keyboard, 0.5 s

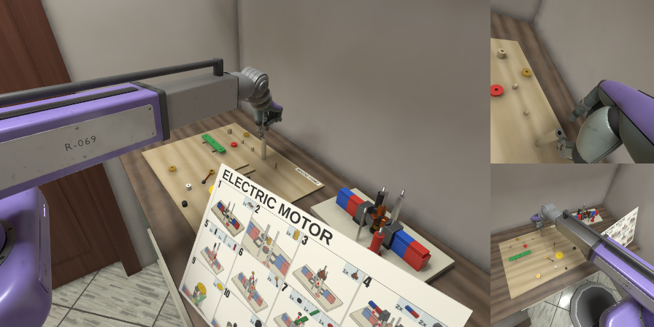R 50 458 860, 0 100 0, 45 0 89, 12, tips 15 26 122, 15 69 123, 6 36 86, -9 31 78, -18 32 70. Base. Camera 584, -2 57 82, 100 3 0

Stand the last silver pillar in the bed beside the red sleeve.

> f29 w1 x8 thumb 0 5 0 index 0 -5 -1
